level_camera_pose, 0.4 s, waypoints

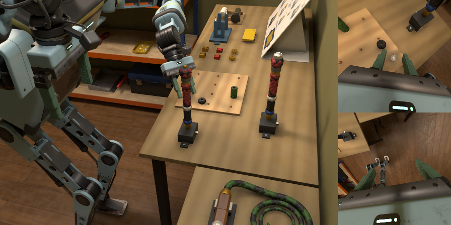R -217 373 546, 0 100 0, -29 0 -96, 110. L 15 695 986, 27 76 -59, -91 0 -41, 44. Base. Camera 741, -4 62 78, 100 7 0
R446593386500600500471500404110 L504674497527576441409500459044 B500500500

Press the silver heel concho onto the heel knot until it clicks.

L504678496
